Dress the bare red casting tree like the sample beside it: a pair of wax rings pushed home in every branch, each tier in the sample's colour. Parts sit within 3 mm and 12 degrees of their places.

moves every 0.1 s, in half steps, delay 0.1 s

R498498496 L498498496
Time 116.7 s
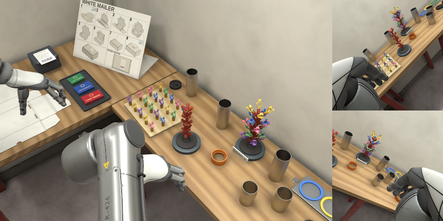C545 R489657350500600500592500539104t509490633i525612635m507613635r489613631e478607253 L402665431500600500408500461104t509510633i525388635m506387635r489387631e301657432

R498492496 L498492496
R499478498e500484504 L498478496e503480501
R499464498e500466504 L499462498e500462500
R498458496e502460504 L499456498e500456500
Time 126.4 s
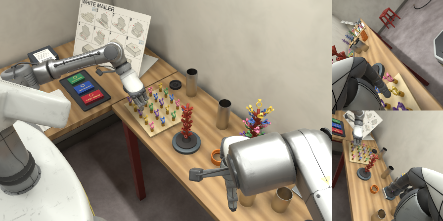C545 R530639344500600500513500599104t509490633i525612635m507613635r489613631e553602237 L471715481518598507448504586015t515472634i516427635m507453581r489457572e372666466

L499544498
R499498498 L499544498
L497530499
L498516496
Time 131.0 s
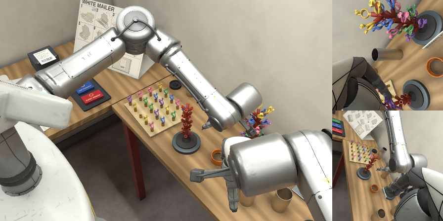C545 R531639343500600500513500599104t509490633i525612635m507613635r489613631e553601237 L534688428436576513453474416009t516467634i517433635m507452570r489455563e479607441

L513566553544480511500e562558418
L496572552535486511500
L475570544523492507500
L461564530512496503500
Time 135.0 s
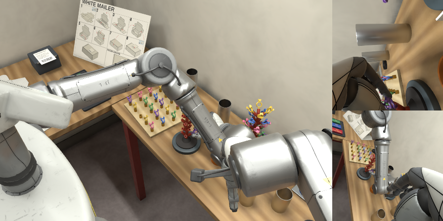C545 R531639343500600500513500599104t509490633i525612635m507613635r489613631e553601237 L525716444423559524472503404009t516467634i517433635m507452570r489455563e491628428

Lt501496499i500503499
Lt500499500i500500501
Lt500501500i500499500
hold
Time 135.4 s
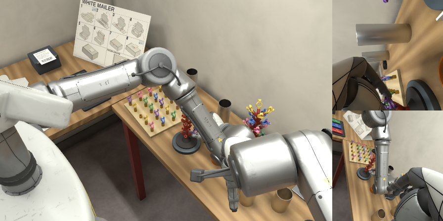C545 R531639343500600500513500599104t509490633i525612635m507613635r489613631e553601237 L525716444423559525472503404010t516468634i517431636m507452570r489455563e491628428

Lt500501500i500500499
Lt500501500i500499500
Lt500503500i500497500
hold
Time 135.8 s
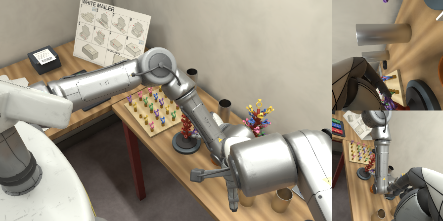C545 R531639343500600500513500599104t509490633i525612635m507613635r489613631e553601237 L525716444423559524472503404012t515469634i517430636m507452570r489455563e491628428

Lm500500502r500501503
Lm500501506r500501505
L502492499m499501508r500501506
L512482497r500501505e508494483
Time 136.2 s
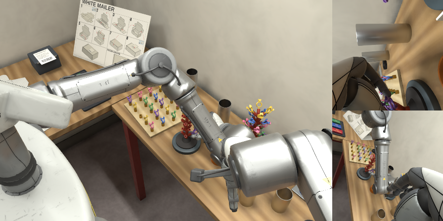C545 R531639343500600500513500599104t509490633i525612635m507613635r489613631e553601237 L525716444423559524472503404015t515472634i517428636m507453574r489456566e491628428

L522468495501498497500i499500500m500500503
L525458498499496492500m500500502r500500502
L519454514496492480500
L502454540494484466500
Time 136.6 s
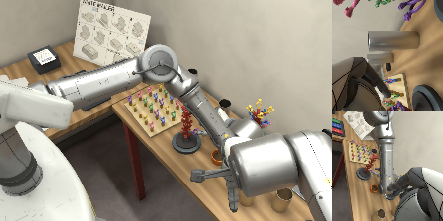C545 R531639343500600500513500599104t509490633i525612635m507613635r489613631e553601237 L530709443425563523474504404015t515472634i516427636m507453579r489457571e492625426

L485452566494476457500m500500501
L469454579496472456500
L453462586498470460500e426448580
L439470590499468463500e418454577
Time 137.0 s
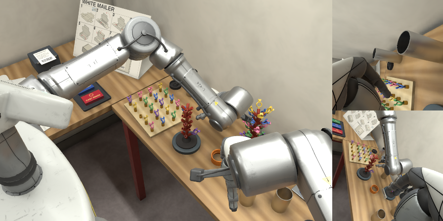C545 R531639344500600500513500599104t509490633i525612635m507613635r489613631e553601237 L528701457445583509493506400015t515472634i516427636m507453580r489456571e481613440

L425478588500468470500e416466572
L413488586501468478500
L405496581500470485500
L399506575499472487500
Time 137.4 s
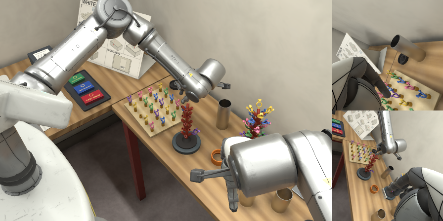C545 R531639343500600500513500599104t509490633i525612635m507613635r489613631e553601237 L512698475463593498518505402015t515472634i516427636m507453580r489456571e461604456

L395514570499474492500e419498544
L393520564498476496500e425502537
L390522557497476499500e425504533
L389528551497478499500
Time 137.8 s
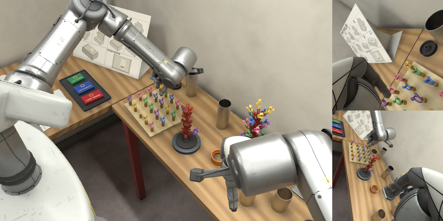C545 R531639344500600500513500599104t509490633i525612635m507613635r489613631e553601237 L490701490470595490536502407015t515472634i516427636m507453580r489456571e442603467

L391532545496480500500
L399534538496484502500
L414532529496488502500
L431530522496490502500
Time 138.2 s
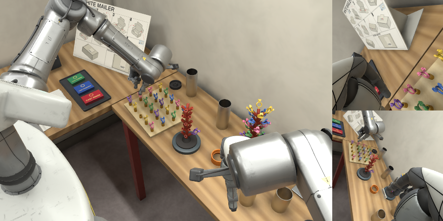C545 R530639344500600500513500599104t509490633i525612635m507613635r489613631e553601237 L468709499472594483549499413015t515472634i516427636m507453580r489456571e426605473

L451526513498492501500
L474522505
L489514500
L497506499
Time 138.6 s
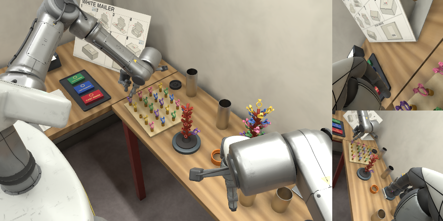C545 R530639344500600500513500599104t509490633i525612635m507613635r489613631e553601237 L459714501472594481553498415015t515472634i516427636m507453580r489456571e419608475

hold
hold
L499498498
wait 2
L501498497
hold
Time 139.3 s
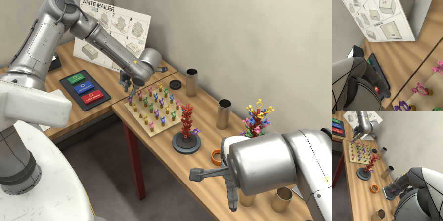C545 R530639344500600500513500599104t509490633i525612635m507613635r489613631e553601237 L459715501472594481553498415015t515472634i516427636m507453580r489456571e419609475

hold
hold
L497522499
L497544497498500501500
L497546497
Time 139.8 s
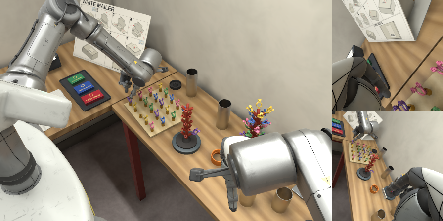C545 R530639344500600500513500599104t509490633i525612635m507613635r489613631e553601237 L459717501472594481553498415015t515472634i516427636m507453580r489456571e420610475

L499532498
L497516499
L499504498502500499500
hold
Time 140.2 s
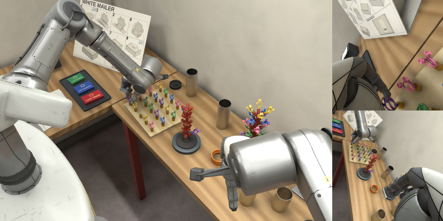C545 R531639344500600500513500599104t509490633i525612635m507613635r489613631e553601237 L459724501471594480553498415015t515472634i516427636m507453580r489456571e422615476

hold
Lt500498500i500503500
Lt501495500i501506500
hold
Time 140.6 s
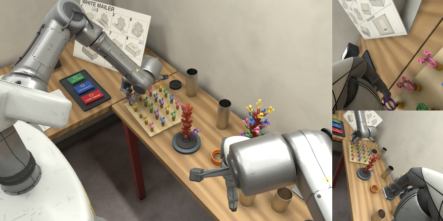C545 R530639344500600500513500599104t509490633i525612635m507613635r489613631e553601237 L459724501472594481553498415015t515471634i516428636m507453580r489456571e422615476

Lt501496500i501506500
Lt500498499i500504499
Lt501494498i501508497m500500497r500500498
L497496499r500500497
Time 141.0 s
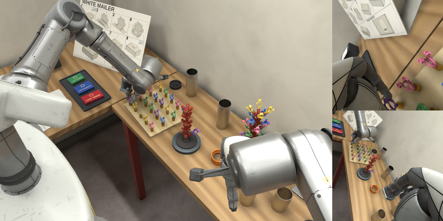C545 R530639344500600500513500599104t509490633i525612635m507613635r489613631e553601237 L459724501472594481553498415010t515468634i517432636m507453580r489456571e422615476

L497482499t501492498i501508498m500500496r500500497
L500464500t501492498m500500497r500500497
L507442501498504496500t501492498m500500497r500500497
L517422504496508495500t501493499i501507498m500500497r500500497
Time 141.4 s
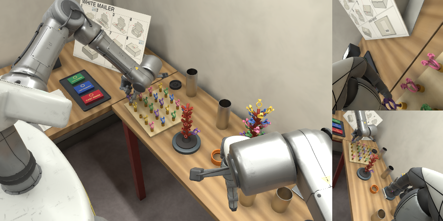C545 R530639344500600500513500599104t509490633i525612635m507613635r489613631e553601237 L459721501472594481553498415009t516468634i517433635m507453576r489456567e421613476

L533414505491520489500
L545416504483532481500m500500497r500499497e468454492
L552428499480540478500
L554440494478544479500t501492498m500499497r500499498
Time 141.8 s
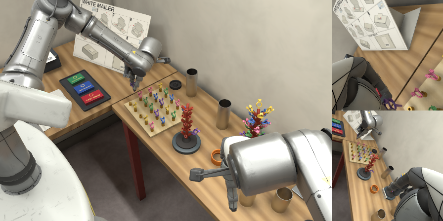C545 R530639344500600500513500599104t509490633i525612635m507613635r489613631e553601237 L467704502477595478539488409009t515468634i517433635m507453573r489456564e414603474

L553454487479548481500
L554464483479550481500
L552474479480550485500
L550480476483552486500
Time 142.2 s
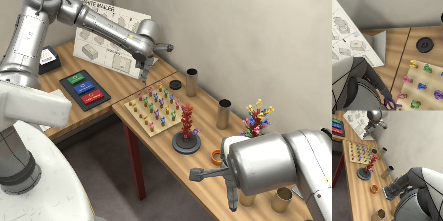C545 R530639344500600500513500599104t509490633i525612635m507613635r489613631e553601237 L479694500481593470503470405009t516468634i517433635m507452570r489455562e408600474

L551486471483552486500e511500500
L549492468483552486500
L549496463487554486500
L549502461490554487500
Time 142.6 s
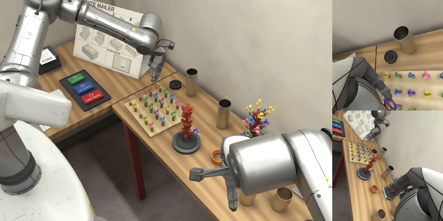C545 R530639344500600500513500599104t509490633i525612635m507613635r489613631e553601237 L490690494477591466463460416009t516468634i517433635m507452570r489455562e409600474

L548504459489554485500
L544510457491554484500
L542514456492552482500e521518504
L539516455492552482500
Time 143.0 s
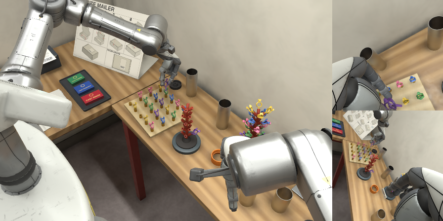C545 R531639344500600500513500599104t509490633i525612635m507613635r489613631e553601237 L501691486473592470429460441009t516468634i517433635m507452570r489455562e412603474

L539518455491550480500
L536522453490548478500
L533524455490546478500
L529526457489542479500
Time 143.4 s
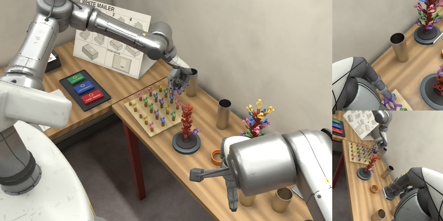C545 R531639344500600500513500599104t509490633i525612635m507613635r489613631e553601237 L510695476476594475408469475009t516468634i517433635m507452570r489455562e416608475

L527526458488540477500
L524526459488538477500
L522528460487534480500
L519530463486530482500
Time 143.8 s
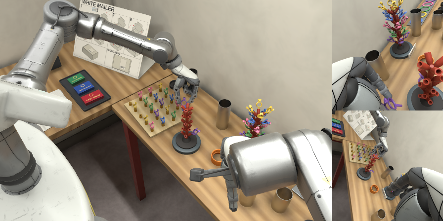C545 R531639344500600500513500599104t509490633i525612635m507613635r489613631e553601237 L516701467483595474401484507009t516468634i517433635m507452570r489455562e418618477

L513532464487524486500e520550500
L505532467491518489500
L499528472
L495524478
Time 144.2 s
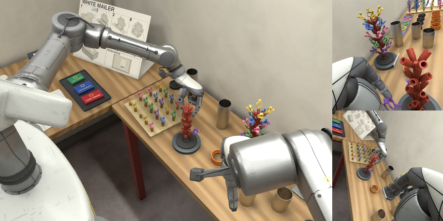C545 R531639344500600500513500599104t509490633i525612635m507613635r489613631e553601237 L520708460488594468403496526009t516468634i517433635m507452570r489455562e421628477

L494512487
L496504495499500498500
hold
L498498501500500500500
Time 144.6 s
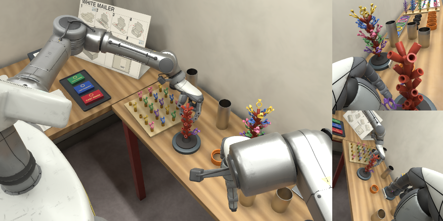C545 R530639344500600500513500599104t509490633i525612635m507613635r489613631e553601237 L519711457488594468404497527009t516468634i517433635m507452570r489455562e421630477

hold
L500500496502500504500
L502504495502500505500
L500504496
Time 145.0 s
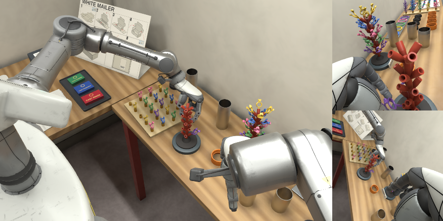C545 R530639344500600500513500599104t509490633i525612635m507613635r489613631e553601237 L520712457487594468404496527009t516468634i517433635m507452570r489455562e421630477

L498504495
L497506493
L497506493
hold
